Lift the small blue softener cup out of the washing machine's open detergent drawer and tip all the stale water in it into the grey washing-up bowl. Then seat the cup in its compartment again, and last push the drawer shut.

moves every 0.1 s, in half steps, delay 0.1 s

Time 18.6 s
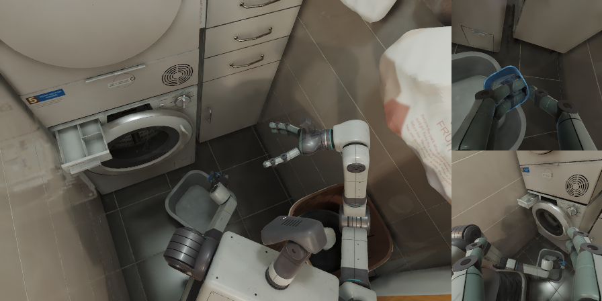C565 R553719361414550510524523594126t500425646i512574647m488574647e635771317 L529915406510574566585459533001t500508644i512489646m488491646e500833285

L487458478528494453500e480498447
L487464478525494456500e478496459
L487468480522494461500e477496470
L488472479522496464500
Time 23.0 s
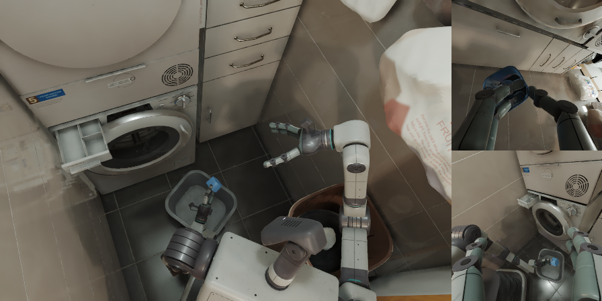C565 R553718361414550510524523594126t500425646i512574647m488574647e636771317 L517896384527462589475408469001t500508644i512489646m488491646e483833290

hold
hold
hold
hold
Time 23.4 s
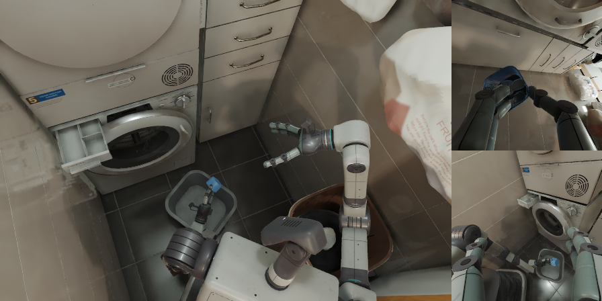C565 R553718361414550510524523594126t500425646i512574647m488574647e636771317 L517896384527462589475408469001t500508644i512489646m488491646e483833290

hold
hold
L500494507495500506500
L494494518489502514500
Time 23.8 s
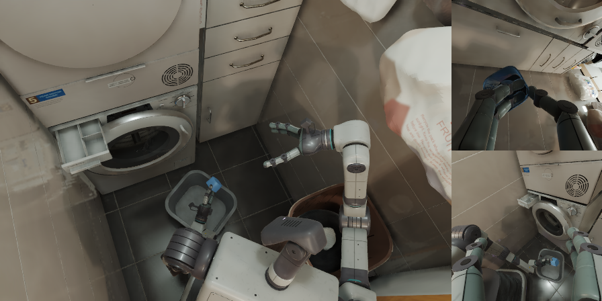C565 R553718361414550510524523594126t500425646i512574647m488574647e636771317 L517896384527463589475408469001t500508644i512489646m488491646e483833290

L487488530482506524500
L486480539478508533500
L485460546473508540500t500481490i500522488m500517492
L487444548469508544500t500477487i500525486m500520490
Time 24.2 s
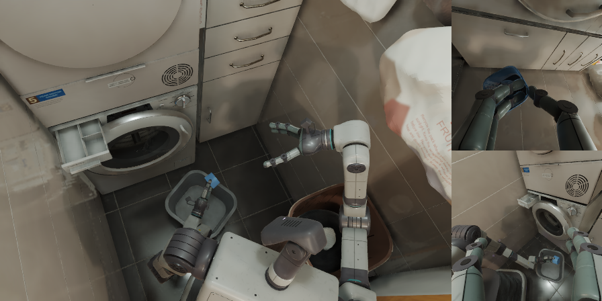C565 R553718361414550510524523594126t500425646i512574647m488574647e636771317 L514894391536481592492402483001t500508644i512489646m488491646e471831284

L486426545469508547500t500475484i500527484m500522488
L489408542469506547500t500477487i500525486m500520490
L490396537472504544500t500483491i500521489m500515493
L487386530473502542500
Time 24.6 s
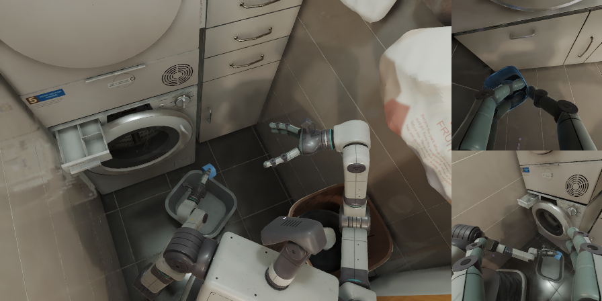C565 R553719361414550510524523594126t500425646i512574647m488574647e636771317 L511877402540518590528404506001t500508644i512489646m488491646e464826265

L482382524473500542500t500481490i500523488m500517492
L479376522474498541500t500478487i500525486m500520490
L477376518476496539500t500475484i500527484m500522488
L476378512475494536500
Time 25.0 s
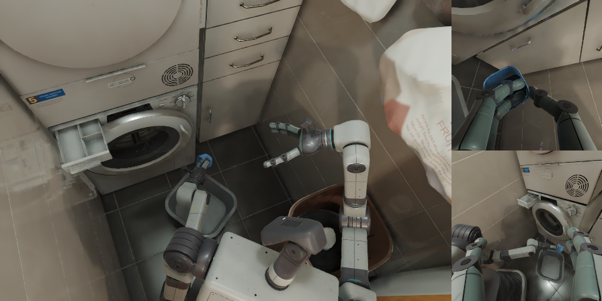C565 R553718361414550510524523594126t500425646i512574647m488574647e636771317 L507857406532541585551416521001t500508644i512489646m488491646e482829259

L471376508478490533500t500476486i500526485m500521489e533516565
L468376506479490532500t500475485i500528484m500522488e510516583
L466380505478490529500e497516600
L463380502478488529500e491512618
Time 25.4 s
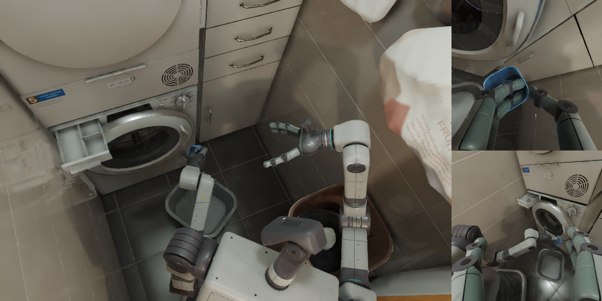C565 R553718361414550510524523594126t500425646i512574647m488574647e636771317 L500833408515560579566435537001t500508644i512489646m488491646e490832270

L457382500478486529500e487504630
L452384497478486526500e485494639
L446388495478486523500e483482642
L439390494478484523500e480468643
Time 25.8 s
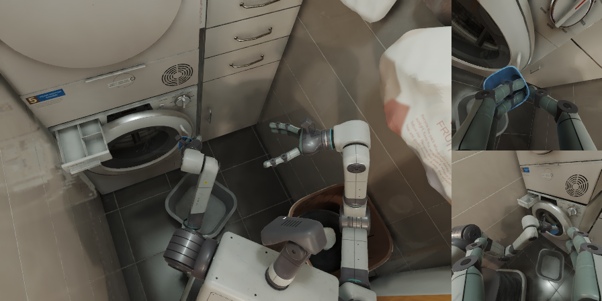C565 R553718361414550510524523594126t500425646i512574647m488574647e636771317 L490810408496572569573455552001t500507644i512489646m488491646e488833294

L440406493480482520500e499462624
L448424493485484516500e547466598
L462450494489490512500t500477486i500526485m500521489e617468568
L469462494491492508500t500475485i500528484m500522488e635464554
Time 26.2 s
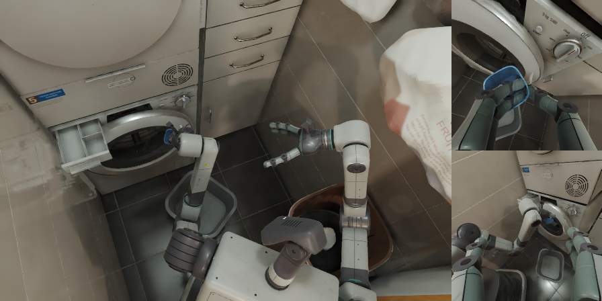C565 R553718361414550510524523594126t500425646i512574647m488574647e636771317 L478793407479578559571471564001t500508644i512489646m488491646e490827319

L472462494491492508500e614456551
L460458493490488510500e583448555
L437444490486484512500t500476486i500527485e567430571
L415436486482478514500m500521489e546418582
